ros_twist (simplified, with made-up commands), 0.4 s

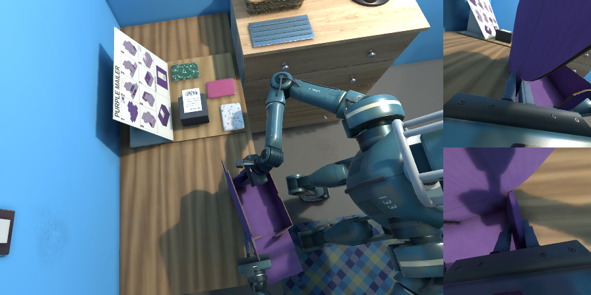R 481 -127 821, 49 10 -87, 16 -99 -2, 25. L 498 82 835, 4 -99 -13, -100 -4 1, 7. Base. Camera 546 102 1822, -1 -35 -94, -99 15 -5

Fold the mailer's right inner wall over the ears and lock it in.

right_twist: {linear: {x: -0.001, y: 0.001, z: 0.001}, angular: {x: 0.00, y: -0.01, z: 0.00}}
right_gripper: {position: 0.013}
left_twist: {linear: {x: 0.000, y: 0.000, z: 0.000}, angular: {x: 0.00, y: 0.00, z: 0.00}}
left_gripper: {position: 0.006}
cmd_vel: {linear: {x: 0.000, y: 0.000}, angular: {z: 0.000}}
